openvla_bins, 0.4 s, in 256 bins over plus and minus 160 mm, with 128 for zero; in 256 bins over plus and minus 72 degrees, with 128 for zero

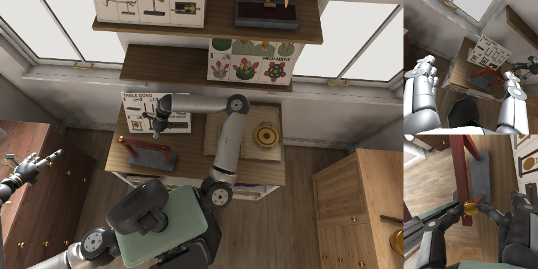R -236 7 1231, -30 58 75, 21 -73 65, 22, tips 0 -21 144, 23 77 145, 0 19 146, -23 78 145. L -673 95 1022, 20 -50 84, 90 -23 -36, 126, tips 0 76 145, 23 -74 147, 0 -74 147, -23 -74 147. Base. Camera 1479, 0 -39 -92

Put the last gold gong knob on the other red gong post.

147 159 112 154 142 97 15 128 128 128 128 128 128 128 128 128 128 128 128 128 128 128 128 128 128 255 128 128 128 128 128 128 128 128 128 128 128 128 128 128 128
